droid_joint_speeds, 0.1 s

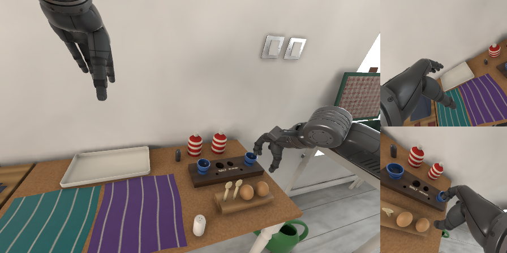R joints 113 88 -84 119 74 -76 41, 463 -420 135, 0 0 -100, 98 -17 0, 65, tips 15 7 125, 24 86 126, 7 86 126, -10 40 66, -21 39 59. L joints 137 15 -78 75 -95 101 -120, 535 24 384, 0 0 -100, -100 0 0, 96, tips 15 12 123, 21 -106 124, 4 -106 125, -13 -107 122, -28 -104 102. Torso joints 157. Base. Head -19 19. Camera 187 -33 479, 80 -31 -51, -32 -94 7

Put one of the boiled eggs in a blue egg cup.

[-0.19, 0.33, -0.10, 0.45, -0.12, 0.22, 0.11, 0.32, 0.000, 0.000, 0.000, 0.000, 0.000, 0.000, 0.000, 0.000, 0.000, 0.000, 0.000, 0.000, 0.000, 0.000, 0.000, 0.00, 0.00, 0.00, -0.01, 0.00, 0.00, -0.01, 0.00, 0.000, 0.000, 0.000, 0.000, 0.000, 0.000, 0.000, 0.000, 0.000, 0.000, 0.000, 0.000, 0.000, 0.000, 0.000, 0.000, 0.000, 0.000, 0.00, 0.00, 0.00]
